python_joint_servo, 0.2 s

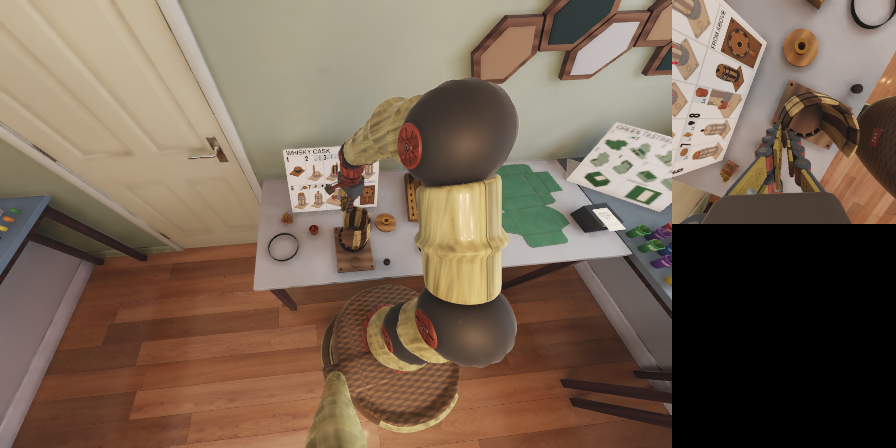R joints 0 0 36 104 0 39 73, 497 0 216, 2 0 -100, -96 -28 -2, 6. Torso joints 271. Base. Camera 34 175 946, 48 -13 -87, -26 -97 0
arm.servo_j([0.005, 0.002, 0.620, 1.821, 0.009, 0.680, 1.270])
arm.gripper.move(0.006)
torso.move(0.271)
base.move(0.000, 0.000, 0.000)

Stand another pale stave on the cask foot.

arm.servo_j([0.003, 0.037, 0.647, 1.818, 0.004, 0.648, 1.267])
arm.gripper.move(0.000)
torso.move(0.270)
